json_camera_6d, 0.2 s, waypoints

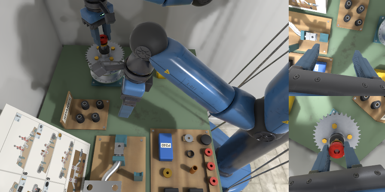R -151 -206 708, -3 56 83, -70 57 -42, 35. L -55 12 568, -28 53 80, 2 -83 56, 80. Base. Camera 676, 4 -56 -83
{"right": {"position": [-0.151, -0.206, 0.708], "rotation": [0.709, 0.596, -0.377, -0.704, 0.572, -0.420], "gripper": 0.035}, "left": {"position": [-0.055, 0.012, 0.568], "rotation": [-0.959, -0.178, -0.221, 0.024, -0.826, 0.563], "gripper": 0.080}, "base": [0.000, 0.000, 0.000]}

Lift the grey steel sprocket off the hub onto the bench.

{"right": {"position": [-0.152, -0.207, 0.708], "rotation": [0.966, 0.230, -0.119, -0.257, 0.795, -0.549], "gripper": 0.030}, "left": {"position": [-0.055, 0.011, 0.569], "rotation": [-0.959, -0.174, -0.222, 0.019, -0.825, 0.564], "gripper": 0.080}, "base": [0.000, 0.000, -0.001]}
